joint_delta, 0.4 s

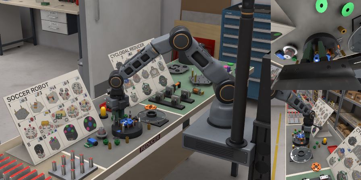R joints -31 36 94 0 51 52, 484 251 61, -1 0 -100, -37 -93 1, 17. Torso joints 490. Base. Camera -544 1677 899, 51 -78 -37, -84 -54 -2

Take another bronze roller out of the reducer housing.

R499498504496495504492 B500500500
